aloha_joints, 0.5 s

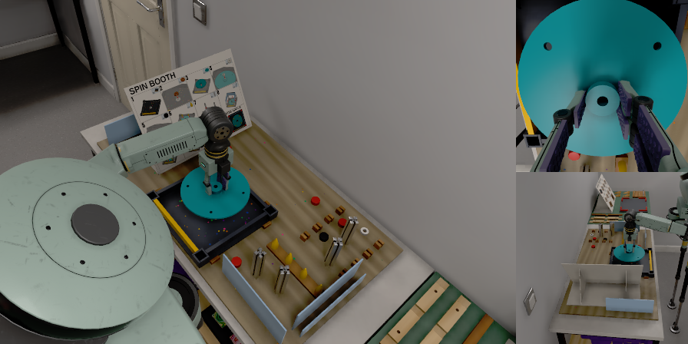R joints -100 109 73 109 67 99 -104, 554 289 120, 1 1 -100, 100 1 1, 38. Torso joints 610. Base. Camera 108 -318 1023, 48 47 -74, 77 -63 9
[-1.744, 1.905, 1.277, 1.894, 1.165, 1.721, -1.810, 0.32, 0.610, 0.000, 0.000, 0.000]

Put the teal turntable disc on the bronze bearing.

[-1.781, 1.888, 1.284, 1.935, 1.169, 1.716, -1.806, 0.23, 0.610, 0.000, 0.000, 0.000]
